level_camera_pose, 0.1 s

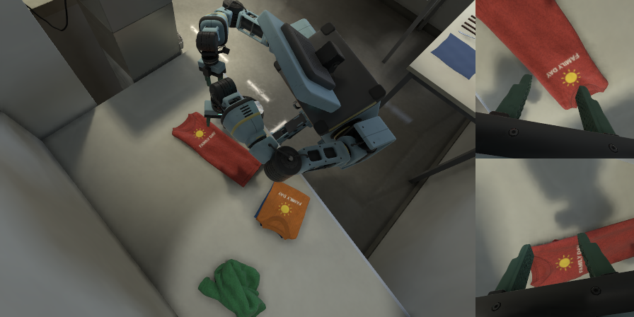R -25 950 757, 15 96 -23, 81 -25 -53, 60. L -9 907 535, -8 100 -2, -100 -8 -3, 60. Base. Camera 1117, 7 92 39, 100 -8 0
R494737439515596477581475447060 L498727384492600498400492497060 B500500500

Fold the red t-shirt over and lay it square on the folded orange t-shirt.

R495736436513597481583479448060
